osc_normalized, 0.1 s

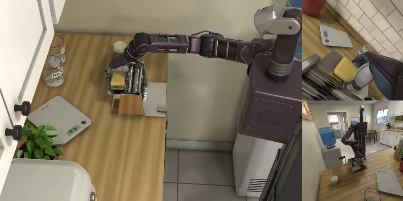R 618 -220 125, 0 0 -100, 98 21 0, 59, tips 13 7 104, 17 83 105, 3 74 105, -10 75 102, -22 74 92. Camera 172 954 1335, 17 -66 -73, -96 -27 2

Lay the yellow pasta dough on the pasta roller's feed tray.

[-0.001, -0.003, 0.000, 0.000, 0.000, 0.000, -0.54, 0.000, -0.013, 0.000, 0.000, 0.013, 0.000, 0.000, 0.013, 0.000, 0.000, 0.017, 0.000, 0.000, 0.000, 0.000]
